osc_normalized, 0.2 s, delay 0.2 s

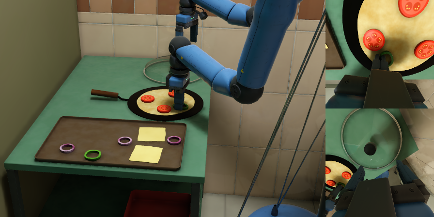R 640 -215 138, 0 0 -100, 0 -100 0, 94. L 466 91 21, 0 0 -100, 30 -95 0, 5. Base. Camera -372 1337 786, 52 -72 -46, -81 -59 0

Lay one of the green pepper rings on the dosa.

[0.000, 0.000, 0.000, 0.000, 0.000, 0.000, -1.00, -0.002, -0.001, -0.005, 0.000, 0.000, 0.000, 0.62, 0.000, 0.000, 0.000]
